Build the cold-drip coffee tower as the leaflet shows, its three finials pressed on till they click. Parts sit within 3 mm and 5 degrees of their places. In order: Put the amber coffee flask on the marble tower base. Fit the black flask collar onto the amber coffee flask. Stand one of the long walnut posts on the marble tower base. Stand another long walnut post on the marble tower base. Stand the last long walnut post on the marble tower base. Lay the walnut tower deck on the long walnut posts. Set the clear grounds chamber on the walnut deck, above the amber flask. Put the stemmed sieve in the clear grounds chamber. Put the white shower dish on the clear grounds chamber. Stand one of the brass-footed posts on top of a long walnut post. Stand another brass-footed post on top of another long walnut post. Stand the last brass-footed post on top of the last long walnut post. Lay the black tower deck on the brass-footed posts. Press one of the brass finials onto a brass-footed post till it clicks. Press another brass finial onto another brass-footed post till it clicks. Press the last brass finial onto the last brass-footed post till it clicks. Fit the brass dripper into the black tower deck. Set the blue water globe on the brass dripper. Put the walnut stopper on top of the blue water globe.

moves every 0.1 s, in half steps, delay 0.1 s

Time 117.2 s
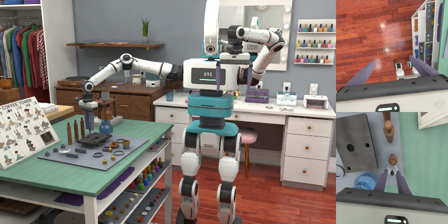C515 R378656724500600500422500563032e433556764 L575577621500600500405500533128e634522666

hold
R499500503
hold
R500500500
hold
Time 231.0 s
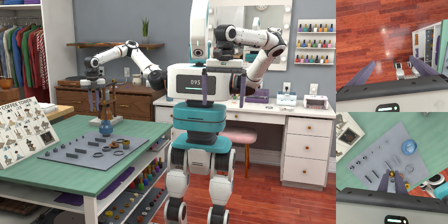C515 R396617688500600500591500541019e444535744 L552577550500600500405500532128e610522595

R500500500
hold
hold
B497500500
B491500500
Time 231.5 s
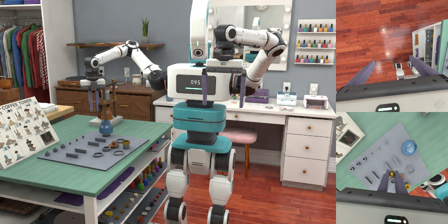C515 R396617688500600500592500540019e444535744 L552577550500600500405500532128e610522595

B482500500
B473500500
B465500500
B457500500
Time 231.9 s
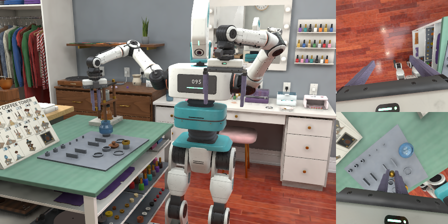C515 R398617695500600500592500540019e446535751 L554577556500600500405500532128e612522602

B450500499
B444500499
B439500500
B436500500
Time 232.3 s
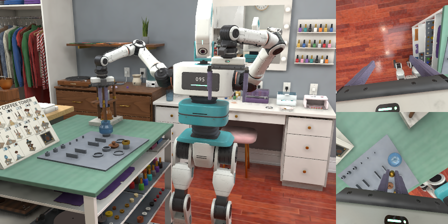C515 R405617716500600500592500540019e453535772 L561577577500600500405500532128e619522623

B434500500
B433500499
B433500499
B435500500
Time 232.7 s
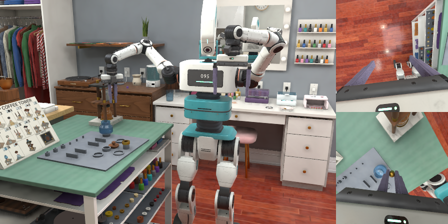C515 R413617740500600500592500540019e463535800 L569577602500600500405500532128e629522651

B437500500
B441500500
B447500499
B453500499
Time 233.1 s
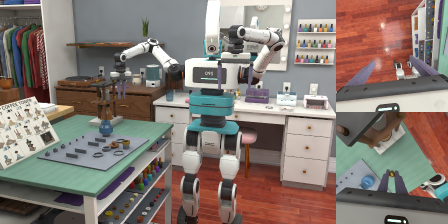C515 R424617771500600500592500540019e472535827 L579577632500600500405500532128e638522678

B460500500
B468500500
B477500500
B486500500
